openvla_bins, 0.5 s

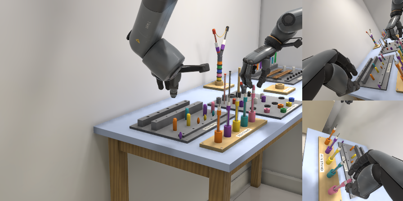R 358 -59 1441, -4 96 29, -98 2 -22, 18, tips 16 29 123, 25 64 124, 6 64 125, -13 40 66. L 59 -32 1129, 11 68 72, 9 72 -69, 14, tips 17 -32 124, 25 -62 124, 6 -62 125, -14 -63 121. Camera 491, -1 -96 -28

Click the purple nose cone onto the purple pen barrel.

85 118 99 127 133 127 50 128 128 128 128 128 128 128 128 128 128 128 128 128 128 128 128 128 128 37 128 128 128 128 128 128 128 128 128 128 128 128
